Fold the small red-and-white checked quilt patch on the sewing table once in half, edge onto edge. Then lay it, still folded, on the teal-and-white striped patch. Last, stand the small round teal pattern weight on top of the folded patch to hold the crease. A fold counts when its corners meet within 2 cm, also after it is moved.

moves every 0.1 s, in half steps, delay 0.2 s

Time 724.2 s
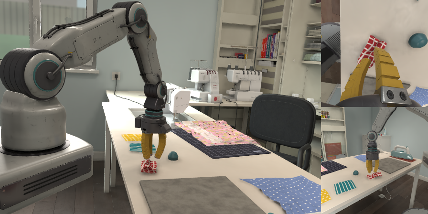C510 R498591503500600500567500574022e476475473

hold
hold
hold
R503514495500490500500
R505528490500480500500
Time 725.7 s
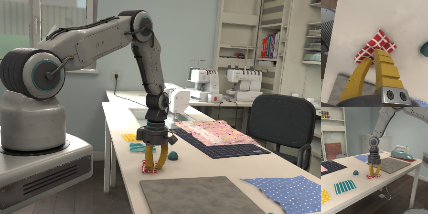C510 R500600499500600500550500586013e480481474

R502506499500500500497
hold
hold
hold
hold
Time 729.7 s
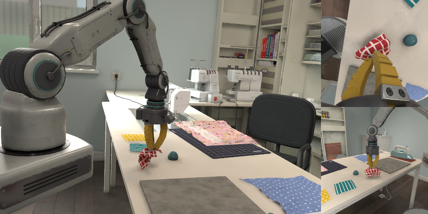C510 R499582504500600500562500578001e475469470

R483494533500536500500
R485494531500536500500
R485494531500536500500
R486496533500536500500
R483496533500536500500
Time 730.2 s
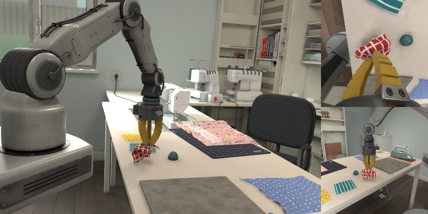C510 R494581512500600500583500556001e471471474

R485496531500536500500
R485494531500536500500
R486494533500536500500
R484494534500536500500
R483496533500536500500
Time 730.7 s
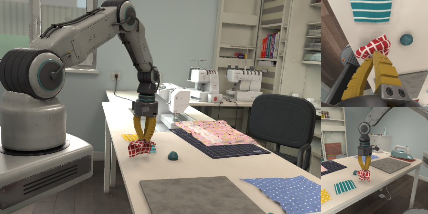C510 R490580521500600500597500525001e467474478

R485494531502536499500
R485496531502536499500
R487506532500534500500
R489518533500532500500
R493530529500524500500
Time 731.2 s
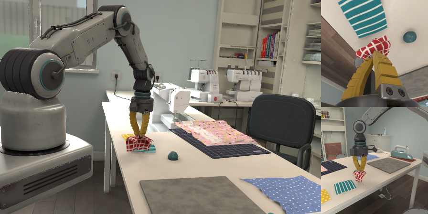C510 R485579530500600500600500491001e464478482

R498536528502514499500
R499532530502506499500
R498524535500502500500
R500522534
R499524530
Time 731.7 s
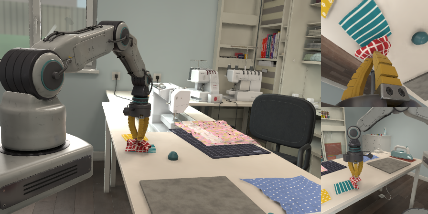C510 R483586539500600500596500473001e463489487

R499526527
R499528524
R501528517
R500524513
R501522510
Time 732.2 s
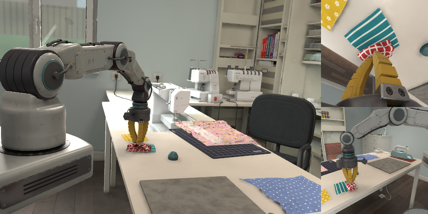C510 R483593547500600499596500472001e462505491

R501520507
R501512504
hold
hold
hold
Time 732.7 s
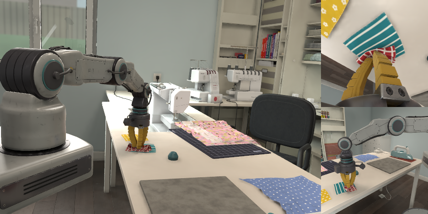C510 R483599550500600499596500472001e461516491

hold
hold
R500498497
hold
hold
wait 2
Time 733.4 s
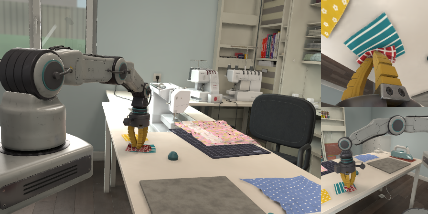C510 R483598550500600500596500472001e461515491

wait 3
R510494505503500500500
R515492511504500499500
R519496513506500498500
R516504513507500496500
R511504507506500498500
R504502502
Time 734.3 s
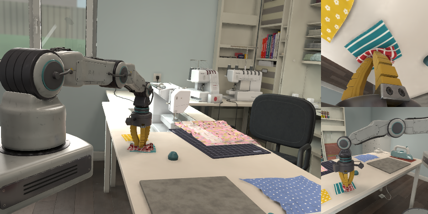C510 R486598552501600503596500472001e462518491

hold
hold
hold
R502496499500500500512
R502496499500500500524
R502496499
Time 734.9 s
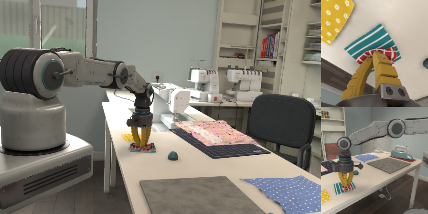C510 R486598553502600505596499472001e463518491

R499496498500500500528
R499492498
R502490499500500500512
R502480499
R500468497498500501503
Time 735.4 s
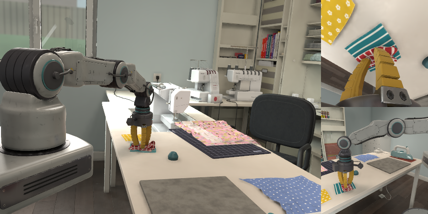C510 R486597553502600504596500472026e462517491

R502452493496500501500
R503446485494500502500
R506452479
R506466476496500501500
R504482483
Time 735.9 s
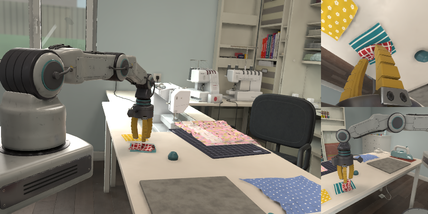C510 R487588552501600502596500472036e463510491

R502494493498500501503
hold
hold
hold
hold
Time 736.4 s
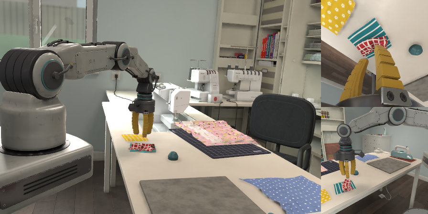C510 R487583549500600500596500473036e464503490

hold
R512500490
R527500480500500500507
R548500464
R563502454500500500506
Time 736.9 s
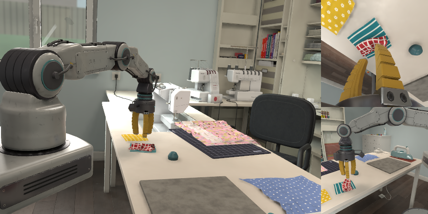C510 R488584548500600500596500473040e464503490

R577502445
R580502443500500500506
R578502444
R571502451
R553502460
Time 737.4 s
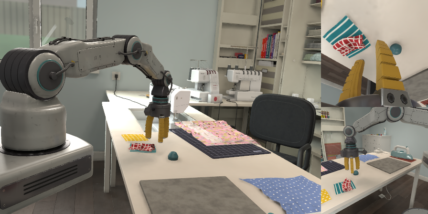C510 R505584537500600500596500472061e474498484

R533502474
R515500487
hold
hold
hold
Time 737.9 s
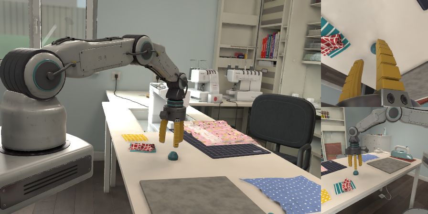C510 R518585528500600500596500473061e482498479

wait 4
R502512499500502500500
R504528499
R504542499
R504548499
R502544499
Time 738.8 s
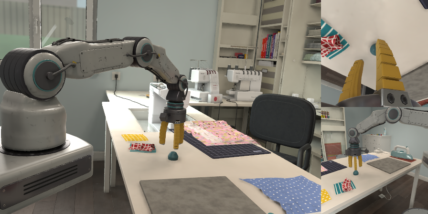C510 R518588528500600500596500472061e482500479

R500534500
R500526500
R500520500
R502512499
hold
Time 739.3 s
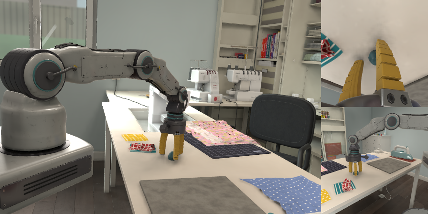C510 R518598528500600500596500472061e483509480

hold
R500502497500500500490
R500502497500500500490
R500500497500500500490
hold
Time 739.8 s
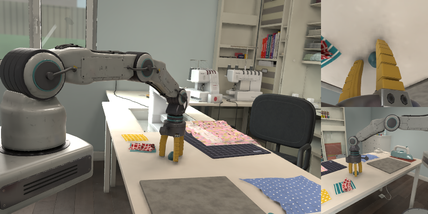C510 R518599528500600500596500472061e483510480

R502502499500500500471
R502502499
hold
hold
hold
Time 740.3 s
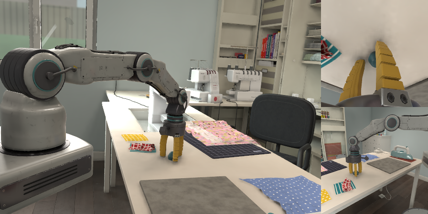C510 R518599528500600500596500472053e483510480

hold
hold
hold
hold
R500500500
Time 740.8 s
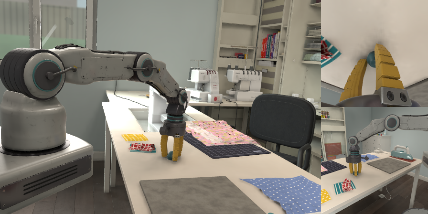C510 R518599528500600500596500472039e483510480

hold
hold
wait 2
R502486499
R502472499
R502462499500500500490
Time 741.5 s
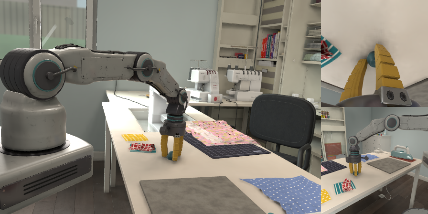C510 R518599528500600500596500472039e483510480

R499464498
R500476500
R499490498
hold
hold
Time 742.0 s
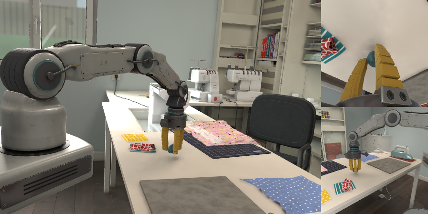C510 R519592528500600500596500472038e482504479

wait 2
R492488506500498500500
R479478515502496499500
R459472529502490499500
R443474541500486500500
R432482553500484500500
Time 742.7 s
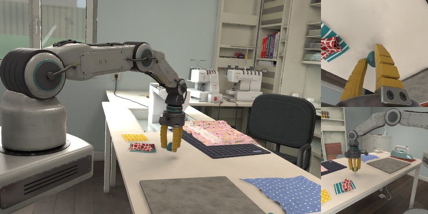C510 R516590530500600500596500473038e481502480

R426494555500482500500
R423500555502482499500
R426500555502482499500
R427502554502482499500
R435508547502484499500
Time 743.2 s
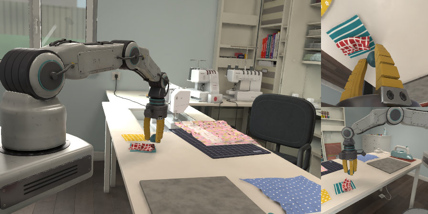C510 R498586543500600501599500488038e470502487

R459518529502490499500
R483526511
R498518501
hold
R502498499
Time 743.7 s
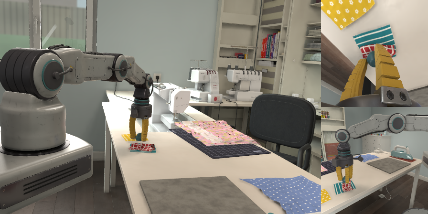C510 R484590553501600502600499499038e462513491

hold
R502500499
R502508499502500499500
R500516497
R502520499
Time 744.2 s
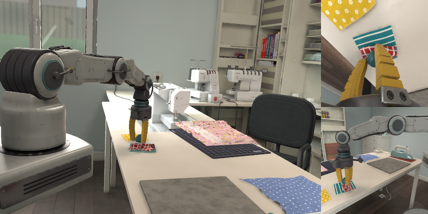C510 R484591553501600502600499499038e462515491

R502522499502500499500
R502522499
R502518499503500500500
R500512497
hold
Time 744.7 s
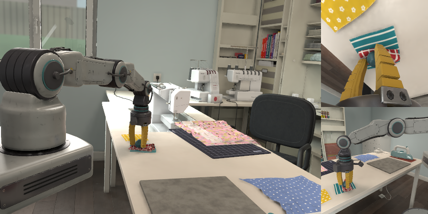C510 R484597553501600503600499499038e462517491

hold
R502500499500500500519
R502498499500500500520
R500486497
R500470497498500501521
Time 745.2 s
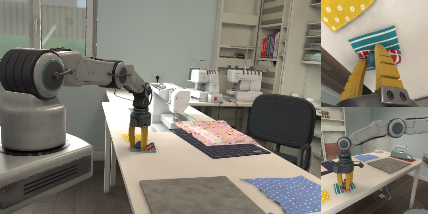C510 R485598553501600504600499499038e462518491

R502452496
R499446490497500503500
R501446476
R499454459497502503500
R499460456498504501500
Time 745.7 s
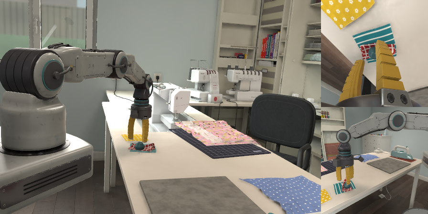C510 R484588552501600502600499499057e462510491

R499472462
R501482473498502501500
R501492486
R500498497498500501500
hold
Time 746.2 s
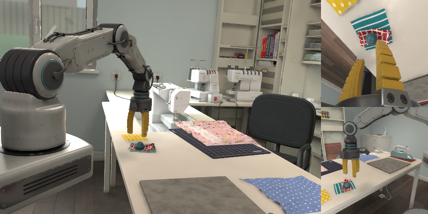C510 R484580543500600501600500497057e462490487

hold
R499490490500500500503
R500480482500500500511
R499468474500502500500
R498460467500502500517
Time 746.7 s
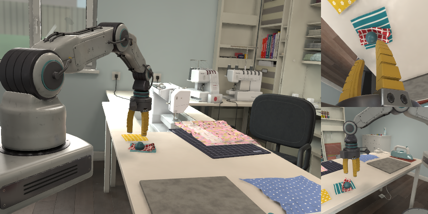C510 R484579542500600500600500497057e462489487

R497456463500502500500
R497456463500502500505
R498466470
R499476480500502500500
R499488490
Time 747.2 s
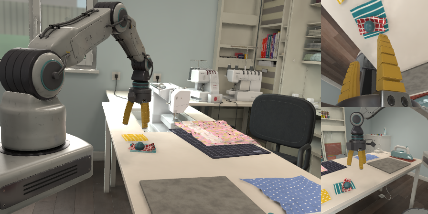C510 R483569534500600501600500495081e461475481

hold
hold
hold
hold
hold
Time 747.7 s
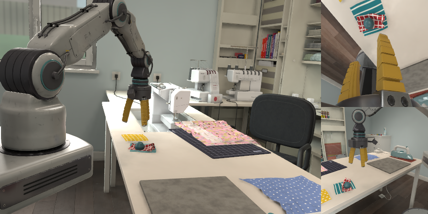C510 R483567532500600501600500494081e461471479

hold
hold
hold
hold
hold
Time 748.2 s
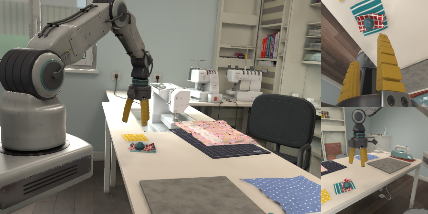C510 R483567532500600501600500494081e461471479

done
